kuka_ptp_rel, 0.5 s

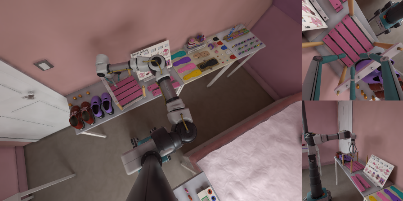R joints 98 12 -105 80 98 -80 -49, 639 22 245, 1 -3 -100, -44 90 -3, 52, tips 0 -33 199, 28 17 200, -28 16 200. Torso joints 429. Base. Camera 35 -28 1168, 32 -16 -93, -44 -90 0

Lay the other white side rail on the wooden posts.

PTP_REL {A1 -3.10, A2 11.40, A3 -2.63, A4 3.93, A5 -3.89, A6 3.72, A7 -22.39}
GRIP(51.8)
SET_torso({t1 2.8})
